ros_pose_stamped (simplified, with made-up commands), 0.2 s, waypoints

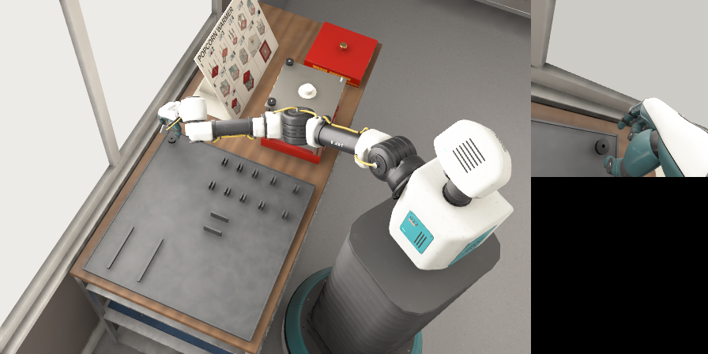R 360 -780 75, 0 0 -100, 24 -97 0, 29, tips 15 16 124, 15 77 125, 6 44 74, -10 40 66, -22 39 59. Base. Camera 784 222 1583, -34 -39 -86, -83 55 8
pose: {position: {x: 0.3598, y: -0.7803, z: 0.0745}, orientation: {x: 0.993, y: 0.120, z: 0.000, w: 0.001}}
gripper: {position: 0.0291}
thumb: {thumb_x: 0.0148, thumb_y: 0.0164, thumb_z: 0.1243}
index: {index_x: 0.0152, index_y: 0.0775, index_z: 0.1254}
middle: {middle_x: 0.0061, middle_y: 0.0436, middle_z: 0.0740}
ring: {ring_x: -0.0096, ring_y: 0.0399, ring_z: 0.0660}
little: {little_x: -0.0217, little_y: 0.0395, little_z: 0.0594}
base: {forward: 0.0000, left: 0.0000, turn_left: 0.000}

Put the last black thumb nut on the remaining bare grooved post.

pose: {position: {x: 0.3603, y: -0.7792, z: 0.0752}, orientation: {x: 0.993, y: 0.120, z: 0.000, w: 0.001}}
thumb: {thumb_x: 0.0156, thumb_y: 0.0160, thumb_z: 0.1246}
middle: {middle_x: 0.0058, middle_y: 0.0438, middle_z: 0.0733}
ring: {ring_x: -0.0097, ring_y: 0.0407, ring_z: 0.0657}
little: {little_x: -0.0213, little_y: 0.0394, little_z: 0.0588}
base: {forward: 0.0002, left: 0.0001, turn_left: 0.001}
